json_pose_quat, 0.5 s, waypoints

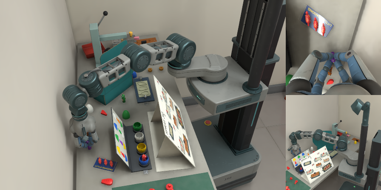R 725 148 48, 0 0 -100, 69 -72 0, 10, tips 0 -13 157, 15 0 157, 0 16 158, -15 0 157. Base. Camera 727 990 1026, -22 -71 -67, -94 33 -4
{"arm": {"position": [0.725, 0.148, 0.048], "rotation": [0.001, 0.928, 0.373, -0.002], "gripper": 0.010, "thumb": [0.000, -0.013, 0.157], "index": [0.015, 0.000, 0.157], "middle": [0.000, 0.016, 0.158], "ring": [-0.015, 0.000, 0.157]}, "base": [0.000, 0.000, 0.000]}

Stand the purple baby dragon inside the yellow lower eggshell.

{"arm": {"position": [0.723, 0.148, 0.078], "rotation": [0.001, 0.920, 0.391, -0.002], "gripper": 0.000, "thumb": [0.000, -0.006, 0.153], "index": [0.003, 0.000, 0.151], "middle": [0.000, 0.003, 0.151], "ring": [-0.004, 0.000, 0.151]}}
